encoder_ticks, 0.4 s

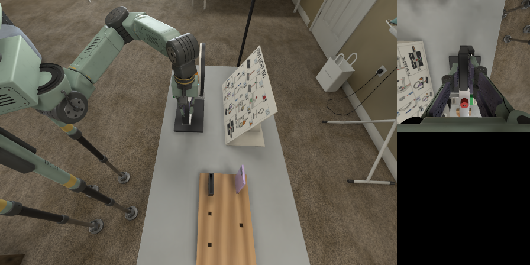R joints -45 104 73 117 70 99 39, 616 -113 950, 1 0 -100, -91 42 -1, 15. Torso joints 614. Base. Camera 473 -536 1475, 23 49 -84, 92 -40 2
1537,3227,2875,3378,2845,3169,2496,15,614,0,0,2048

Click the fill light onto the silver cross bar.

1535,3231,2868,3375,2836,3173,2498,0,614,0,0,2048
